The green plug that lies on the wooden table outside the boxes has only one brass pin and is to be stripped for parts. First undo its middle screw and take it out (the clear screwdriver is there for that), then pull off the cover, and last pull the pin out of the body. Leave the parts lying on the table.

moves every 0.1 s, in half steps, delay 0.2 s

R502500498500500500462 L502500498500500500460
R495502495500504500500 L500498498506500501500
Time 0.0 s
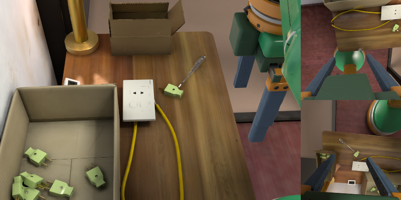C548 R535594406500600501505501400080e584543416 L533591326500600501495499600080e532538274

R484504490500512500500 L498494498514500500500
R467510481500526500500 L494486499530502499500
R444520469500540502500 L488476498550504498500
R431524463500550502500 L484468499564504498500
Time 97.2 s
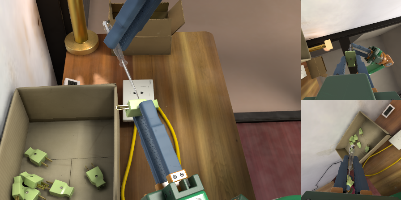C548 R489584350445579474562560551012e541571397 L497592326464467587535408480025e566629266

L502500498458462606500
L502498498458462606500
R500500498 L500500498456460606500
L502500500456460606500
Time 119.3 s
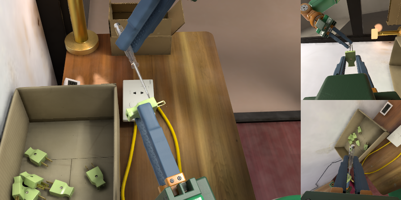C548 R493584349444579474562560550012e542571399 L497593325464468587489595530025e567630273

R500500500
R497498505
R493496507
R489496506
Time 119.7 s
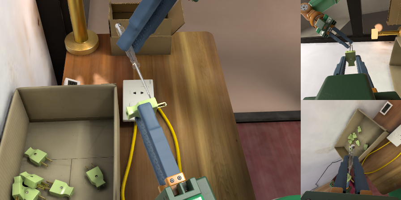C548 R493585350445579473562560550012e543571399 L497592326463468587489595530025e567630273

R484498499
R480498491
R487498492
R495500497
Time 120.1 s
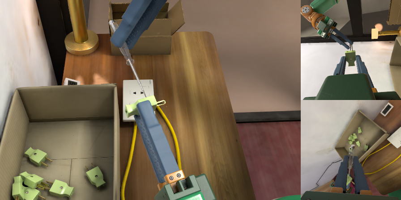C548 R490584350445579472562560550012e542571399 L497592326463468587489595530025e567630273

hold
hold
R505500493
R508502487 L502500500503502493500
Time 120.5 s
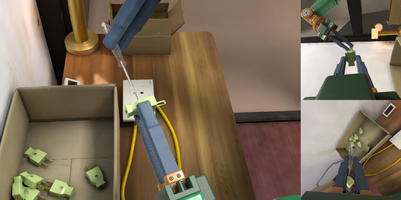C548 R488584350445579473562560550012e541571398 L497592326463468587489595530025e567630273

R506502489 L502500500516514463500
L502498498529526426500
L500498500536532409500
L500498500538534407500
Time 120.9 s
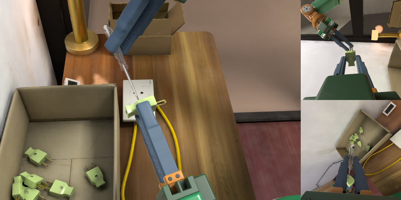C548 R489584348445579473562560550012e541571397 L497592326463467587501594535025e567630273

L502498500540534406500
R503500495 L502500500540534406500
L502500500539534404500
L500498500537534405500
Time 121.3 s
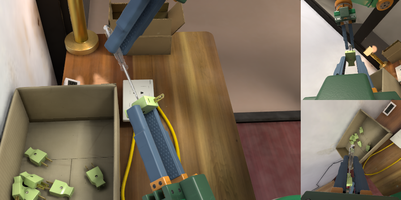C548 R489584348445579473562561550012e541571397 L497592326463468587566557549025e567630271

L500498502537534405500
L500498502538534407500
L500498502540534406500
L500498500540534406500
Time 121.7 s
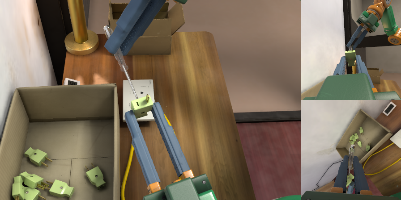C548 R489584348445579473562561550012e541571397 L497592326463468587593486534025e567629269

R504500497 L500500500538534407500
L500500502538534407500e497498496
L502498502538534407500
L502498502537534405500
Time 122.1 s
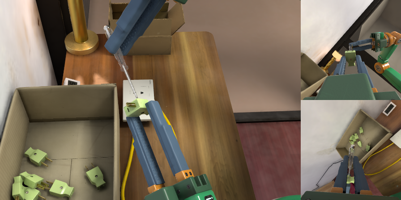C548 R489584348445579473562561550012e541571397 L497592326464467587565424498025e567629267

L500498500538534407500
L500498500537532413500
L500500500524520446500
L500500502509506478500
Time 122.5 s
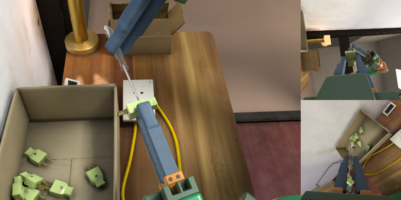C548 R489584348445579473562560550012e541571397 L497592326464467587489408461025e566629264

R502500498
hold
hold
R500500500
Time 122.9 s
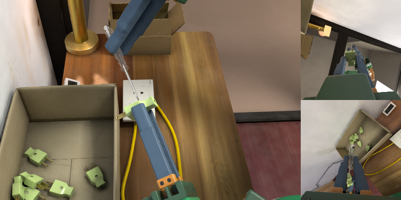C548 R489585348445579473562560550012e541571397 L497592326463467587471415456025e567629264

R498498502
L502498500
R502500498 L502498498503502493500
R503502495 L502500498518516459500
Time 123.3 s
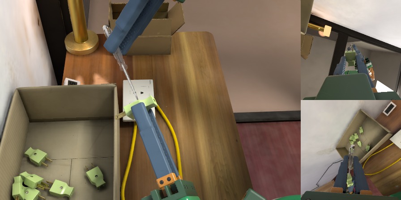C548 R489584349445579473562560550012e541571397 L497592326463467587471415456025e567629264

R503502495 L502500500534530420500
L502500500541536400500
L502498502542538396500
L502498502542538396500
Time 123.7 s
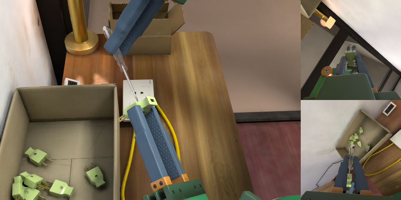C548 R489585348445579473562560550012e541571397 L497592326463467587428450451025e566628261

R502498498 L502500502541536400500
R500496502 L502500500527522439500
R499496506 L500498500508506485500
R497496509 L500498500484486539500
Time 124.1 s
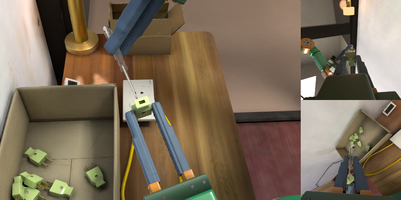C548 R489585348445579473562560551012e541571397 L497592326463467587407515466025e566627258

L502500500465470583500
R500498502 L502500500458462602500
L502498500458462606500
L502498500458462606500
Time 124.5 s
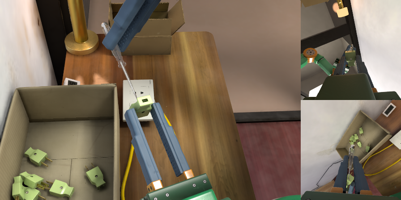C548 R488584350445579473562560550012e541571398 L497592326463468587414476455025e566628259

L502500498456462606500
L502500498456462606500
L502500500456462604500
L500500500458462604500
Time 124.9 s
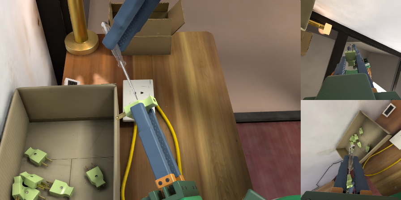C548 R488584350445579473562560550012e541571398 L497592326463467587475413457025e567629264

L502498500456462606500
R502498500 L502498498456462606500
L502498498456462606500
L500500498456462606500
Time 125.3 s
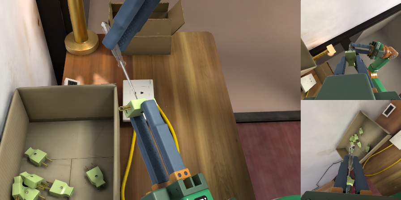C548 R488584350445579473562560550012e541571398 L497592326463468587561421496025e567629268

L500500500456462606500
L502500500458462606500
R502498498 L502500500456462606500
L502500498456462604500
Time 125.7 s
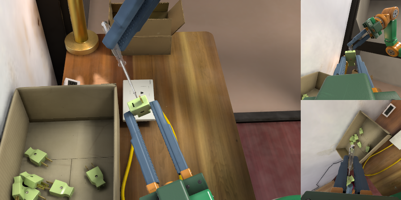C548 R488584350445579473562560550012e541571398 L497592326464468587593491535025e567629270

L502498498456462606500
L502498500458462606500
R502500500 L502500500459462608500
L502500498458462606500
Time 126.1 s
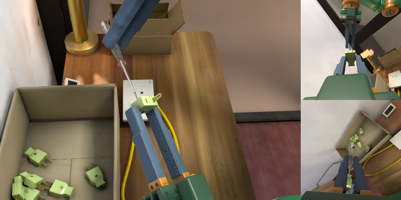C548 R488584350445579473562560550012e541571397 L497592326463468587564560548025e567629271

L500498498461464597500
L502498500474476563500
L502500500490492526500
hold
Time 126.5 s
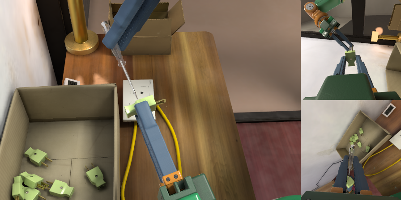C548 R488584350445579473562560550012e541571398 L497592326463468587494594532025e567629273

L502500498500500500500
hold
hold
R505502493
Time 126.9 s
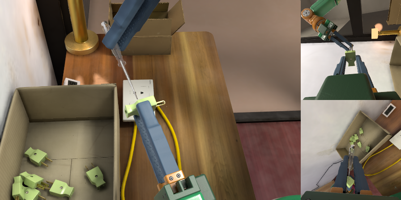C548 R488584350445579473562560550012e541571398 L497592326463468587488595530025e567629273

R506504487 L502500500503502493500
R506504489 L502498500517516457500
L502498500533530418500
R503500495 L502498500542536398500
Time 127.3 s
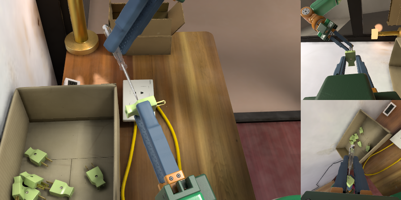C548 R489585348445579473562561550012e541571397 L497592326463468587502594535025e567630273

L500500500544538396500
L500500500544538396500
R504498497 L500498502542538394500
R504498497 L502498502542538394500
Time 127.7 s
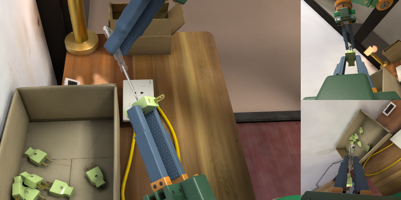C548 R489585348445579473562560550012e541571397 L497592326464467587566557549025e567630272

L502498500544538396500
L502500500544538394500
L500500500544538394500
R502500498 L500498502544538394500e495498497
